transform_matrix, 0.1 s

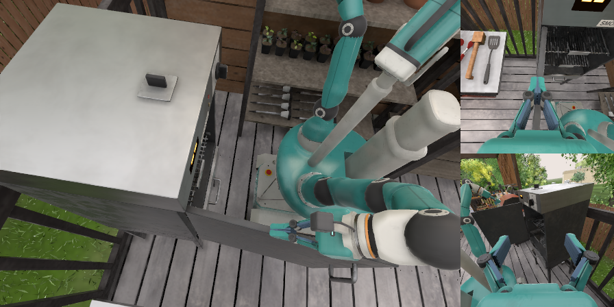R 357 -312 1206, 45 89 -7, 89 -45 -8, 96. L 328 443 1163, 72 -2 -70, -2 -100 1, 0. Camera 434 525 1627, 2 -44 -90, -99 -15 5
right matrix: 0.099 0.888 0.449 0.357 0.027 -0.454 0.891 -0.312 0.995 -0.076 -0.069 1.206; gripper: 0.096
left matrix: 0.695 -0.021 0.718 0.328 -0.007 -1.000 -0.021 0.443 0.719 0.010 -0.695 1.163; gripper: 0.000

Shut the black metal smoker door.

right matrix: 0.099 0.888 0.449 0.358 0.028 -0.454 0.891 -0.312 0.995 -0.076 -0.070 1.205
left matrix: 0.706 0.041 0.707 0.318 0.030 -0.999 0.027 0.478 0.707 0.002 -0.707 1.145
